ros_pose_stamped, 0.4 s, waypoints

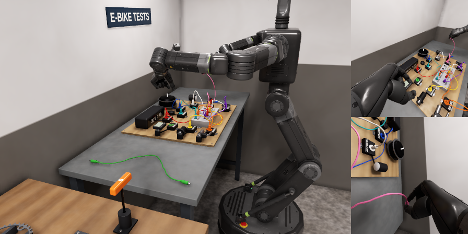R 487 -376 1029, 39 -47 -79, 79 61 2, 0, tips 15 36 124, 16 58 125, 7 45 62, -10 43 55, -22 42 51. L 435 397 1114, -29 -50 -82, -86 51 0, 11, tips 15 -29 125, 15 -66 126, 6 -43 74, -10 -40 66, -22 -39 59. Base. Camera -28 1509 1421, 35 -87 -35, -93 -36 -2
right_pose: {position: {x: 0.4868, y: -0.3762, z: 1.0289}, orientation: {x: 0.419, y: 0.848, z: -0.132, w: 0.296}}
right_gripper: {position: 0.0005}
right_thumb: {thumb_x: 0.0149, thumb_y: 0.0359, thumb_z: 0.1241}
right_index: {index_x: 0.0158, index_y: 0.0576, index_z: 0.1252}
right_middle: {middle_x: 0.0068, middle_y: 0.0452, middle_z: 0.0620}
right_ring: {ring_x: -0.0101, ring_y: 0.0428, ring_z: 0.0555}
right_little: {little_x: -0.0219, little_y: 0.0418, little_z: 0.0506}
left_pose: {position: {x: 0.4351, y: 0.3966, z: 1.1142}, orientation: {x: 0.474, y: -0.827, z: 0.149, w: 0.263}}
left_gripper: {position: 0.0108}
left_thumb: {thumb_x: 0.0152, thumb_y: -0.0287, thumb_z: 0.1246}
left_index: {index_x: 0.0153, index_y: -0.0658, index_z: 0.1256}
left_middle: {middle_x: 0.0065, middle_y: -0.0433, middle_z: 0.0740}
left_ring: {ring_x: -0.0097, ring_y: -0.0400, ring_z: 0.0661}
left_little: {little_x: -0.0215, little_y: -0.0388, little_z: 0.0595}
base: {forward: 0.0000, left: 0.0000, turn_left: 0.000}

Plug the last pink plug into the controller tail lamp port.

right_pose: {position: {x: 0.3868, y: -0.2673, z: 1.0555}, orientation: {x: 0.330, y: 0.932, z: -0.044, w: 0.144}}
right_gripper: {position: 0.0000}
right_thumb: {thumb_x: 0.0171, thumb_y: 0.0532, thumb_z: 0.1178}
right_index: {index_x: 0.0189, index_y: 0.0405, index_z: 0.1181}
right_ring: {ring_x: -0.0106, ring_y: 0.0424, ring_z: 0.0558}
right_little: {little_x: -0.0214, little_y: 0.0415, little_z: 0.0510}
left_pose: {position: {x: 0.4348, y: 0.3965, z: 1.1142}, orientation: {x: 0.474, y: -0.827, z: 0.149, w: 0.263}}
left_gripper: {position: 0.0109}
left_thumb: {thumb_x: 0.0151, thumb_y: -0.0279, thumb_z: 0.1246}
left_index: {index_x: 0.0153, index_y: -0.0654, index_z: 0.1255}
left_middle: {middle_x: 0.0064, middle_y: -0.0432, middle_z: 0.0740}
left_ring: {ring_x: -0.0097, ring_y: -0.0400, ring_z: 0.0662}
left_little: {little_x: -0.0213, little_y: -0.0388, little_z: 0.0595}
base: {forward: -0.0001, left: 0.0001, turn_left: 0.001}
